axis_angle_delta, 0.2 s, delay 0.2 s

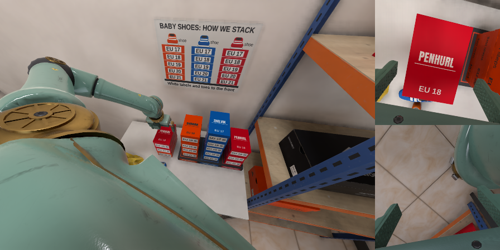R 26 -310 561, 0 1 -100, 1 100 1, 110. L 325 440 952, 19 10 -98, 50 -87 1, 110. Base. Head 41 50. Camera 87 50 1507, 48 42 -77, 65 -76 0

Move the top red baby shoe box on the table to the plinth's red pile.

right position: 0.0 0.0 0.0
left position: -0.2 0.2 -1.1; rotation: 0.16 -0.93 0.33 0.2
